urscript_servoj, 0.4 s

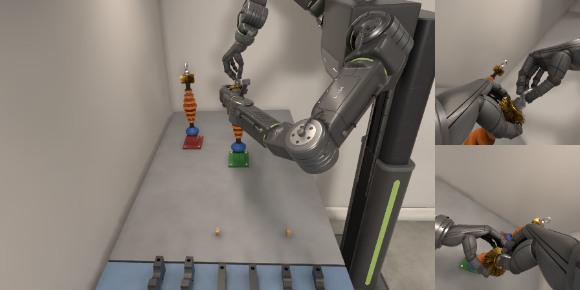R joints 133 22 -126 125 90 -63 111, 419 -61 343, -21 5 -98, 95 -25 -21, 5, tips 12 28 104, 16 47 105, 3 46 105, -10 47 102, -23 43 92. L joints 45 40 -72 110 134 -14 6, 416 -65 297, -43 -90 -9, -90 43 -1, 49, tips 12 -8 104, 18 -70 105, 4 -70 105, -10 -70 102, -24 -67 92. Torso joints 838. Base. Camera 412 975 663, 7 -87 -49, -100 -5 -4
servoj([2.3277, 0.3818, -2.2055, 2.1886, 1.5651, -1.0929, 1.9330]) # right
rq_move(238) # right
set_thumb([0.012, 0.028, 0.104]) # right
set_index([0.016, 0.047, 0.105]) # right
set_middle([0.003, 0.046, 0.105]) # right
set_ring([-0.010, 0.047, 0.102]) # right
set_little([-0.023, 0.043, 0.092]) # right
servoj([0.7796, 0.7013, -1.2537, 1.9129, 2.3360, -0.2506, 0.1083]) # left
rq_move(100) # left
set_thumb([0.012, -0.008, 0.104]) # left
set_index([0.018, -0.070, 0.105]) # left
set_middle([0.004, -0.070, 0.105]) # left
set_ring([-0.010, -0.070, 0.102]) # left
set_little([-0.024, -0.067, 0.092]) # left
set_torso([0.838])
set_base([0.000, 0.000, 0.0000])

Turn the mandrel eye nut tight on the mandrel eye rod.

servoj([2.3146, 0.5452, -2.1510, 2.2197, 1.5628, -0.9521, 1.2897]) # right
rq_move(200) # right
set_thumb([0.012, 0.024, 0.104]) # right
set_index([0.016, 0.054, 0.105]) # right
set_middle([0.003, 0.054, 0.105]) # right
set_ring([-0.010, 0.054, 0.102]) # right
set_little([-0.023, 0.053, 0.092]) # right
servoj([0.7791, 0.7011, -1.2545, 1.9119, 2.3357, -0.2507, 0.1083]) # left
rq_move(147) # left
set_thumb([0.014, -0.030, 0.101]) # left
set_index([0.017, -0.058, 0.104]) # left
set_middle([0.003, -0.064, 0.105]) # left
set_ring([-0.009, -0.066, 0.101]) # left
set_little([-0.023, -0.067, 0.092]) # left
set_base([0.000, 0.000, -0.0001])
